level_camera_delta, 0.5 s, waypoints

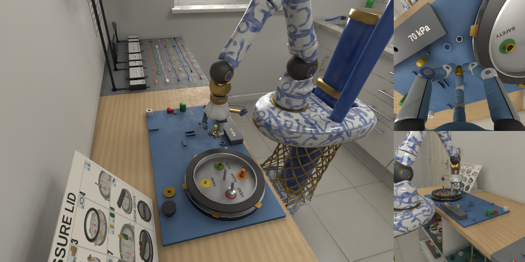R 84 549 638, 0 100 0, -67 0 -74, 14, tips 0 -15 146, 12 7 147, -13 8 146. Base. Camera 639, 2 64 76, 100 -3 0

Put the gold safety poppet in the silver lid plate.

R510506391499454500487t500507497i493495496m506496497
